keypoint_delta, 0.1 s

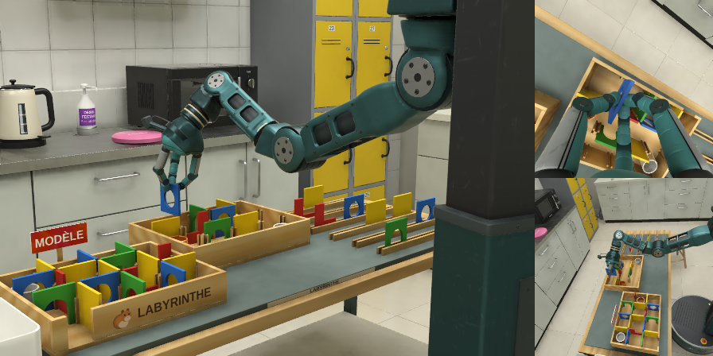R -213 332 1517, -27 94 21, 73 6 68, 2, tips 0 -13 153, 6 3 151, -6 4 151. Base. Camera 486, 0 20 98, 100 0 0

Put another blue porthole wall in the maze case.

R500517501497500496503501502t500518490i482490487m518490487 B500500500
